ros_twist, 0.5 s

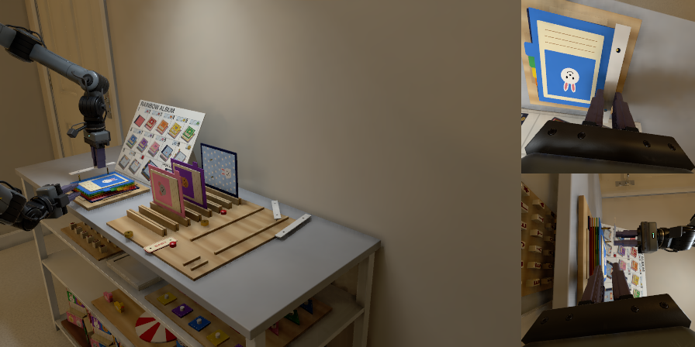R 285 -19 57, 87 50 -3, -4 13 99, 18. L 430 95 85, -1 3 -100, 0 100 3, 19. Base. Camera -174 -1324 555, 67 66 -34, 70 -71 -1

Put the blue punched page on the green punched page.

right_twist: {linear: {x: 0.000, y: 0.000, z: 0.000}, angular: {x: 0.00, y: 0.00, z: 0.00}}
right_gripper: {position: 0.015}
left_twist: {linear: {x: 0.000, y: -0.002, z: -0.012}, angular: {x: 0.00, y: 0.00, z: 0.00}}
left_gripper: {position: 0.015}
cmd_vel: {linear: {x: 0.000, y: 0.000}, angular: {z: 0.000}}
